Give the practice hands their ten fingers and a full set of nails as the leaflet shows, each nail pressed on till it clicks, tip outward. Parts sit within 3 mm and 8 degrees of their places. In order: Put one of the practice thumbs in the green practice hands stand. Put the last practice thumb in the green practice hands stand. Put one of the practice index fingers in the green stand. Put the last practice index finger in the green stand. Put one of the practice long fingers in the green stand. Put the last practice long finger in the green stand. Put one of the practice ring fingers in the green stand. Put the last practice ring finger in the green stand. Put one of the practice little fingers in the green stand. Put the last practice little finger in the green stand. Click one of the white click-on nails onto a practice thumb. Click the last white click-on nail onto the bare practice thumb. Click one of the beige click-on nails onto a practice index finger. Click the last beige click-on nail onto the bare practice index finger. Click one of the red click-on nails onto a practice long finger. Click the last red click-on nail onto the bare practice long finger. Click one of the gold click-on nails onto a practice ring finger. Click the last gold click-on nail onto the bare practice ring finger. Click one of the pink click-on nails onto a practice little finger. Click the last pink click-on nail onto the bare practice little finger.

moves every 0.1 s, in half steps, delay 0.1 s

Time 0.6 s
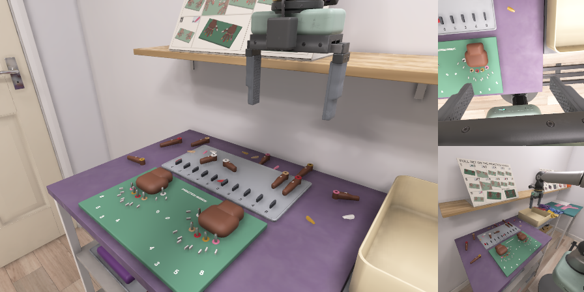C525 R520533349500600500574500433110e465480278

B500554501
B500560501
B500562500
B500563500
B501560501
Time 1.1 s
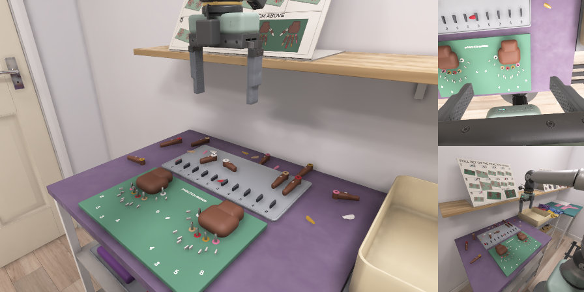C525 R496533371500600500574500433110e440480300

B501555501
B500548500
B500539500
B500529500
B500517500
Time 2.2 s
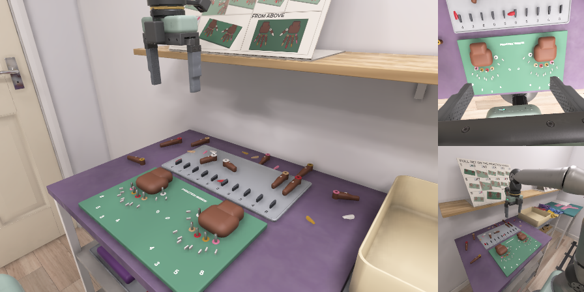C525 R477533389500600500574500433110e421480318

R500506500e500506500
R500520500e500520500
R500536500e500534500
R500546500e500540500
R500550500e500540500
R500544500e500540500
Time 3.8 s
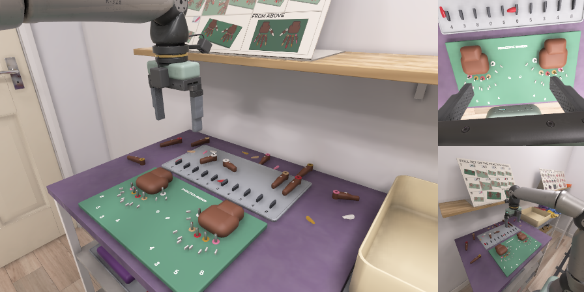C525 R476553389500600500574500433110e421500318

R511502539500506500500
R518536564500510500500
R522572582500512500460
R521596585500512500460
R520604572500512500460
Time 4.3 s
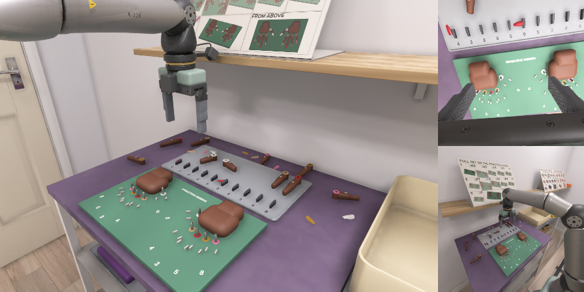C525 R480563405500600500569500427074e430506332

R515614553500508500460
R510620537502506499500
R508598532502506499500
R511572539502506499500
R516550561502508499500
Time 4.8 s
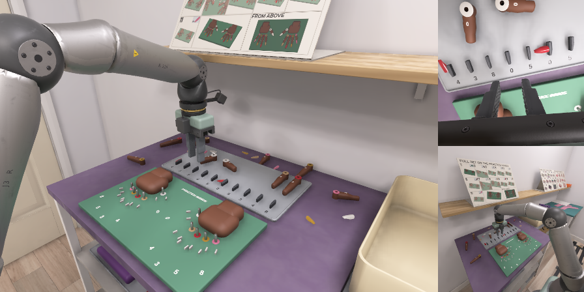C525 R484592418500600500563500422030e437514345

R521536576500512500500
R520526579500512500500
R519514571502510499500
R516502561502508499500
R515496553500508500500
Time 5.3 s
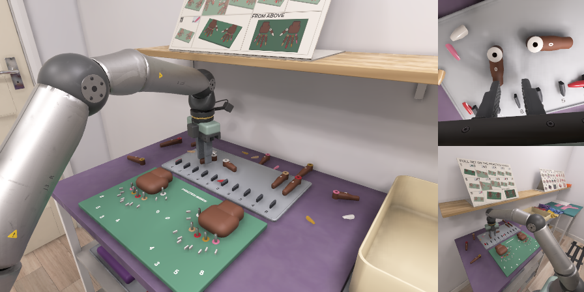C525 R489599437500600500555500416030e444529362

R508496532
hold
hold
hold
hold
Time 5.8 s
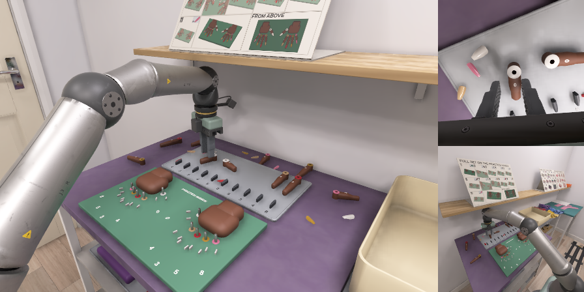C525 R490599443500600500553500415030e445533365

hold
R502500499
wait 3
R502500495
R505500491499502498500
R504500494
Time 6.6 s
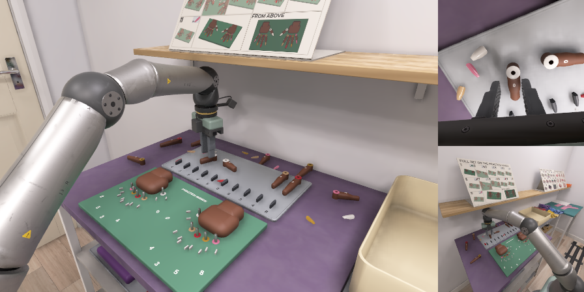C525 R491599442500600500552500415030e445532365

hold
hold
R499508498
R499518498
R500520500
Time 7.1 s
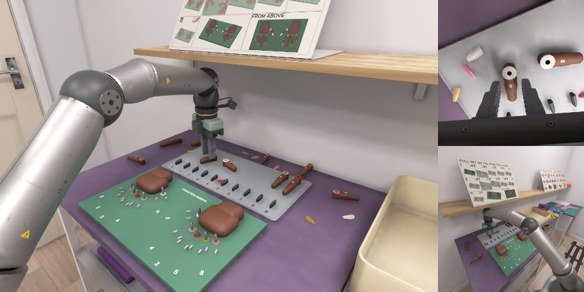C525 R491601441500600500552499415030e445532365

R501520502
R500512500
R500504500501500502470
R500498500
hold
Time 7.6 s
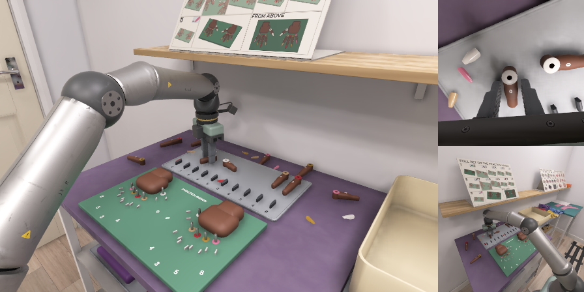C525 R491603441500600500552500414018e445533365

hold
R500498500
R500484500
R498472495502496499500
R479476463500480500500
R461484432500462500500
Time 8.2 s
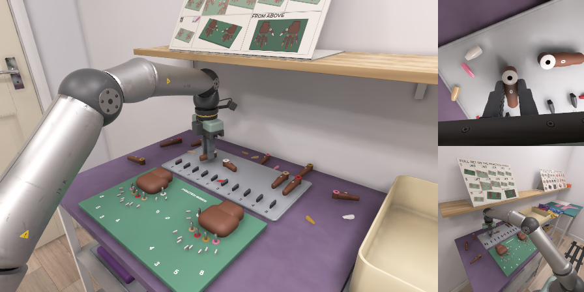C525 R489599438500600500558500418018e443528361

R455482426500458500500
R461476432500462500500
R466468439498464501500
R467462440498466501500
R464470439498466501500
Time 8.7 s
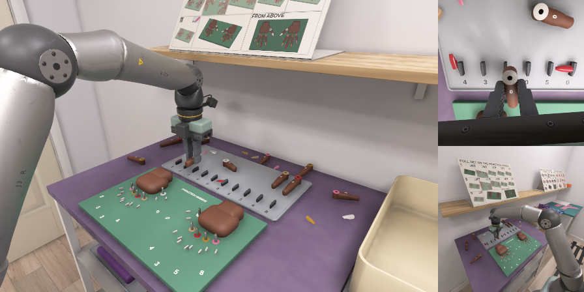C525 R479592420500600500583500445018e435512343

R462480436500464500500
R461490434500462500500
R463498433498462501500
R462500431498462501500
R461500434500462500500
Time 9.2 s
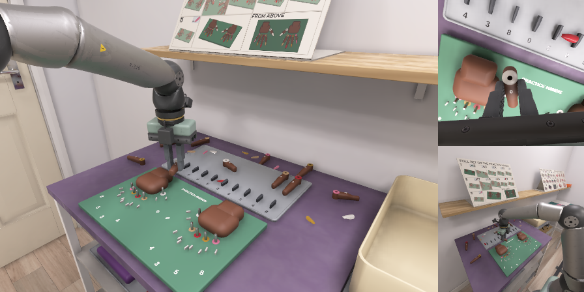C525 R468589401500600500598500478018e426503326

R464504439500466500500
R471512450498472501500
R482524471498482501500
R495532489
R499524498
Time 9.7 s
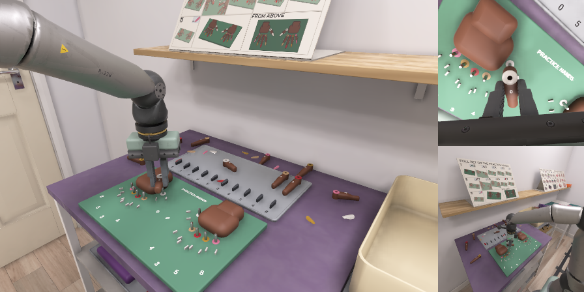C525 R462594390500600500600500500018e420500318

R500508500
hold
hold
R501500502
R499502503
R499504503
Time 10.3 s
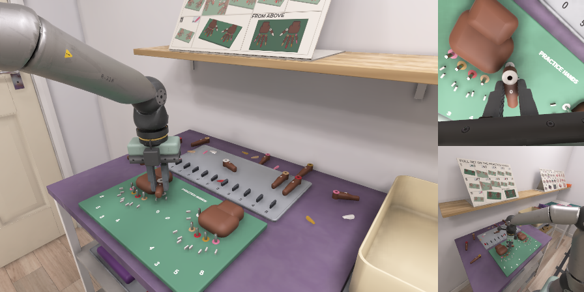C525 R462595390500600500600500499018e421501319

R500504500
R500506500
R500506500
R500508500
R500510500
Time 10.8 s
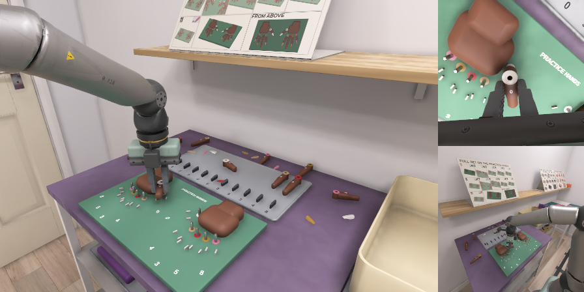C525 R462597390500600500600500499018e421501319

R500512500
R500512500
R500510500
R500510500
R500508500
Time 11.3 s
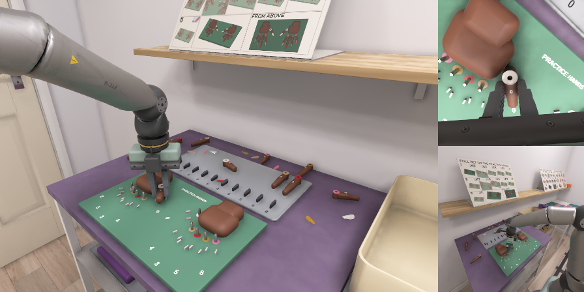C525 R462600391500600500600500499018e422501320

R500506500
R500504500
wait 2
R500502500500500500515
R500502500500500500504
hold
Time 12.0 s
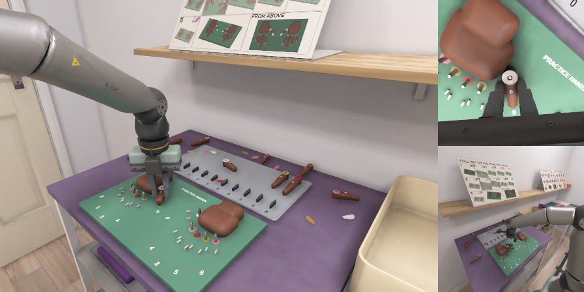C525 R462601390500600500600500499023e422501320

hold
R500492500
R500472500
R503460503
R511460510500496500500
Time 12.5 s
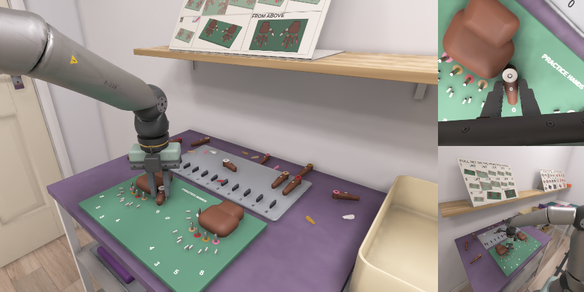C525 R462597391500600500600500499022e421501319

R527472525497490499507
R543488542495484498500
R555500554495482498500
R558502555494480496500
R558502555494480496500
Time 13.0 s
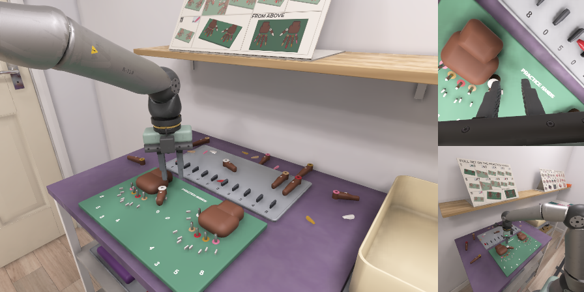C525 R474592402502600496599499514029e430505330

R556500556494480496500
R555508554495480498500
R552522551495480498500
R555528550495482498500
R554524552495482498500
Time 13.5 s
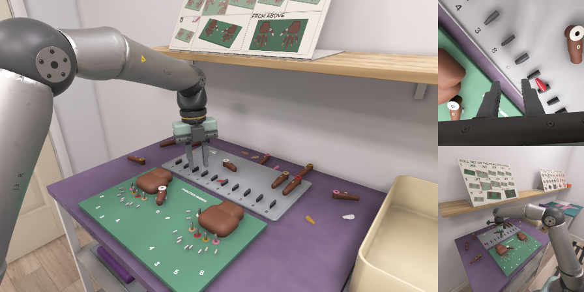C525 R489596417505599491595498533029e442517346

R557518553493480499500
R555512554493480499500
R554502550495482498500
R547492545495484498500
R531492530497488499500
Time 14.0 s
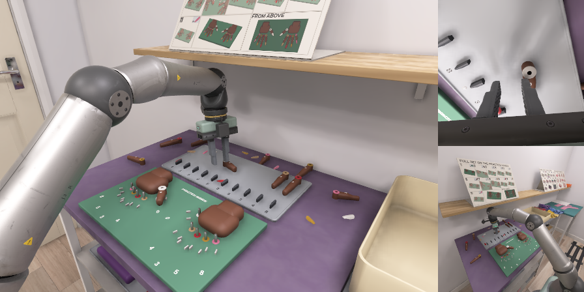C525 R503598430508599486588500548029e453535362

R513496514
hold
hold
hold
R480508480502510499500
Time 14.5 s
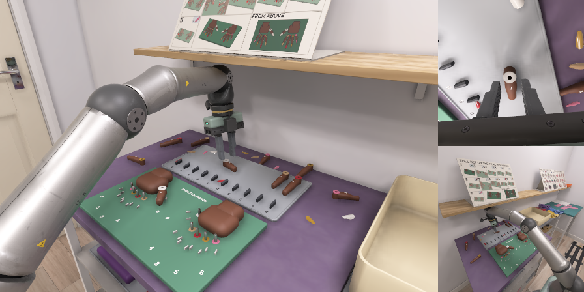C525 R505597433509599485586500551029e454538364

R458514460506520499500
R439502442512530501500
R428490432512538503495
R422476425512540503500
R423472427512538503500
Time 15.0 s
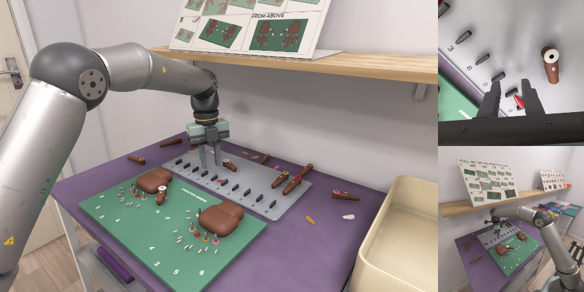C525 R487595415504600494598497520024e442516345

R422476425511536506500
R420482424510534507500
R420486424504522505500
R425488426
R441494441
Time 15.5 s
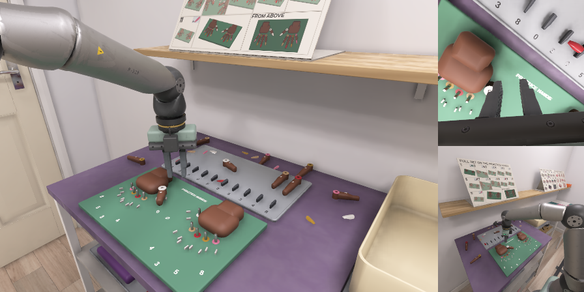C525 R468591396501600500600499499024e424502322

R459500462501500502500
R478502481
R494500492498500501500
hold
hold
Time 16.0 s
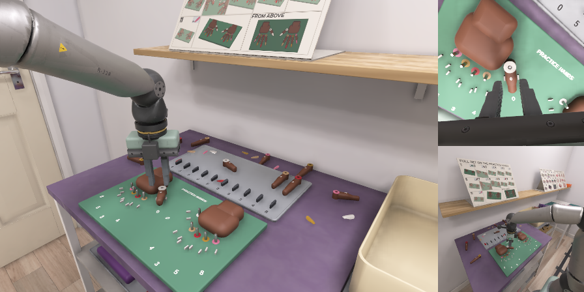C525 R462591390500600500600500499024e420500317

R501484502
R508472507500496500500
R544484544495484498500
R583508581489470496505
R594524591489466496500
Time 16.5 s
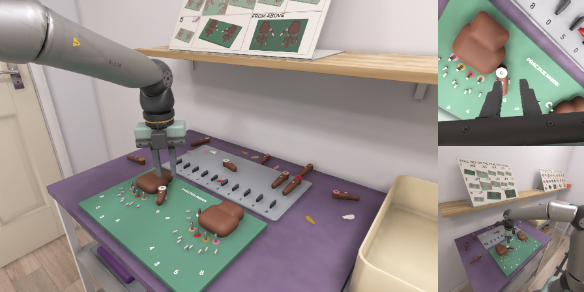C525 R474589402502600495599499514029e427504327

R585524582492470497500
R574532572492474497500
R563538562494478496500
R551530549497482497500
R547522545495482498500
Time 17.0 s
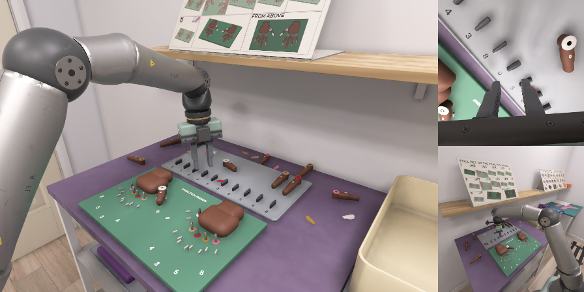C525 R490596418505599490594498534029e444518348

R555512554495480498500
R564506563493478499500
R557498553493480499500
R540492539495486498500
R520492520
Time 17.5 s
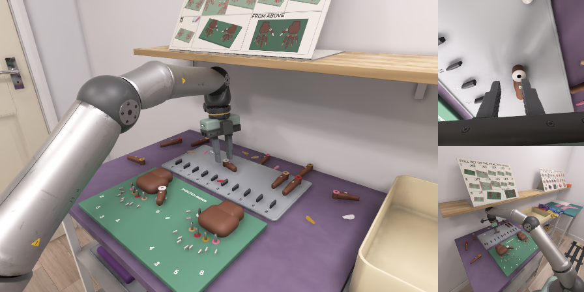C525 R505597433509598485586500550029e454537363

R507500506500498500500
hold
hold
R505504491
R508506483
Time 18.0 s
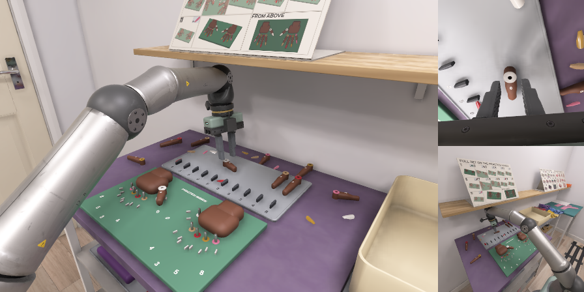C525 R506597432509598485586500551029e454538363

R507504486
hold
hold
hold
R502512499
R501524497
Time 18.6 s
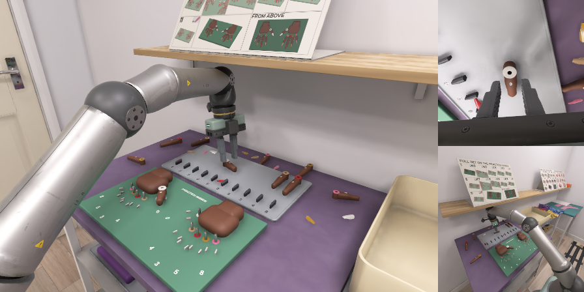C525 R507598431509599485586500551029e455536362

R502526495
R501520497
R502512499
R500504500500498500471
hold
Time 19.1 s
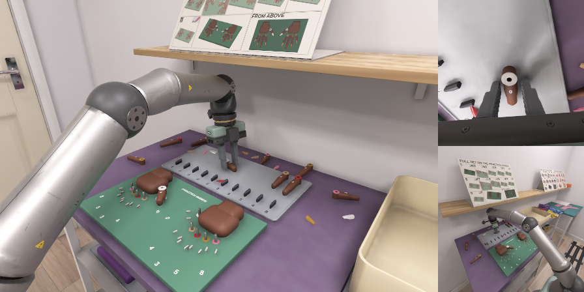C525 R507603430509598485586500551027e455537362

hold
hold
R500498500
R500482500
R497468493
R479474453
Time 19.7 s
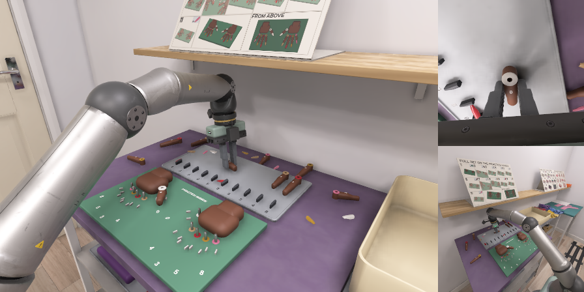C525 R507600429509598485586500551019e455535361

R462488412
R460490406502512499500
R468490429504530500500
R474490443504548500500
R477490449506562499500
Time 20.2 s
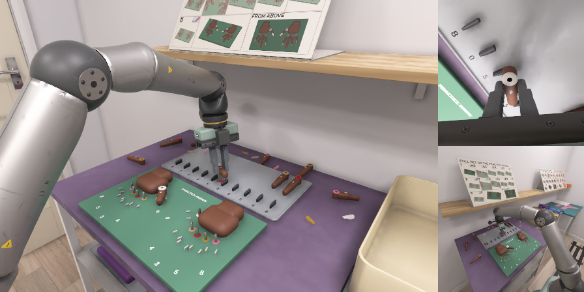C525 R498597408507599486595498532019e445516344

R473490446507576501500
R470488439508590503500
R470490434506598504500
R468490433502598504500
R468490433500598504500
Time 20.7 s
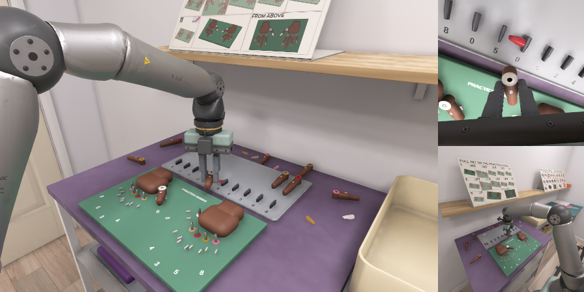C525 R490594391495600492587500450019e436507332

R468492433499598507500
R469492437497594508500
R471492441493588510500
R476502452494570507500
R486518469495544504500
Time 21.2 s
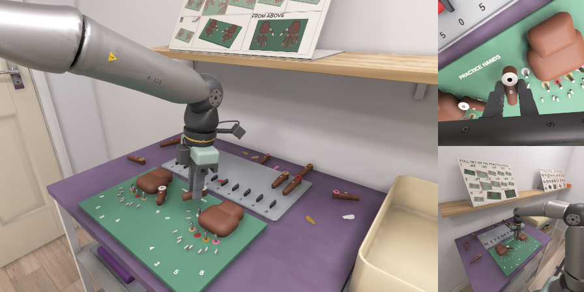C525 R483592376485599497525501403019e428502321

R493518485497522503500
R498508495498508501500
R499502498
hold
hold
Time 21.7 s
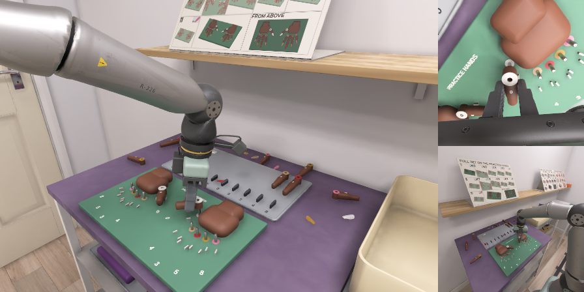C525 R481595373483599498510500400019e427502320

hold
R498502501
R498504501500502500500
R500506500
hold
R502502499
R502502499
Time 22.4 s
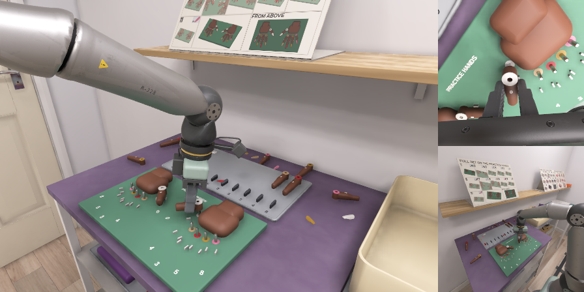C525 R481596373483599498509500400019e428502321

R500504500
R500506500
R500508500
R500510500
R500510500
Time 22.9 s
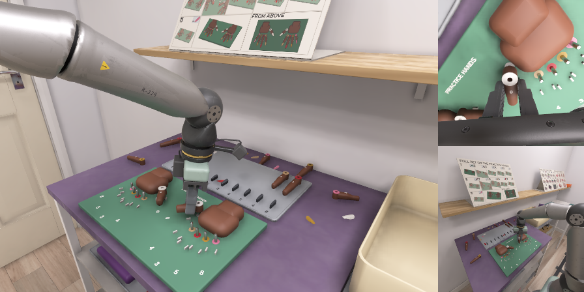C525 R481598373483599498509500400018e428502321

R500510500
R500510500
R500510500
R500508500
R500504500
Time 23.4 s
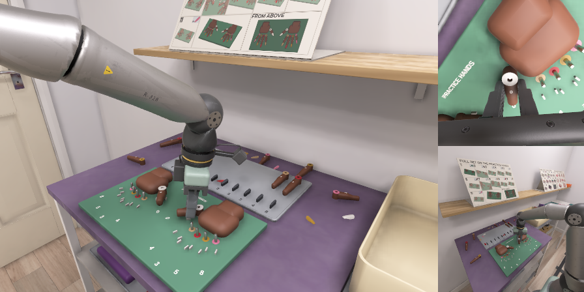C525 R481601373483599498509500400018e429503322

hold
hold
R500500500500500500514
R500500500500500500504
hold
hold
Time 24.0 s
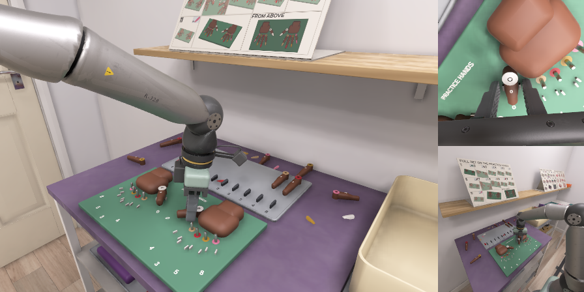C525 R481601373483599498509500400022e429503322

R502494499
R504472500
R513452505502498499500
R532448518504490498500
R554456533503480497504
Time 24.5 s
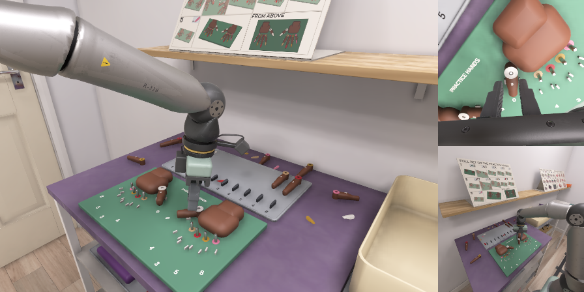C525 R485592374484599499512501401022e429503322

R579478550504472494500
R597496559506466493500
R593514555506468493500
R577524544504474494500
R563534537504478494500
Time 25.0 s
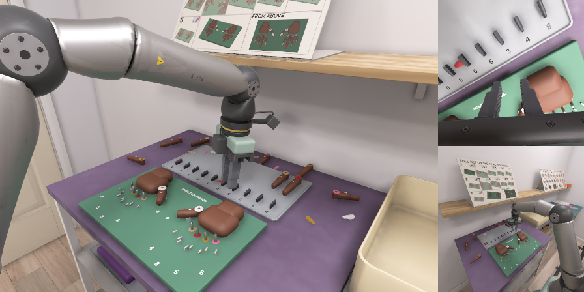C525 R508591388489599499539503408026e445512335

R560538536504478494500
R575532545503472492500
R596526558502468490500
R602514561503466492500
R596500558503466492500
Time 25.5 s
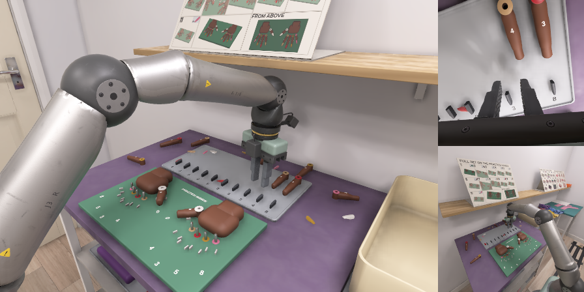C525 R530598402496600499563502422026e462529347

R577492544501474493500
R552488532502482495500
R525492517
R508498503501498497500
hold
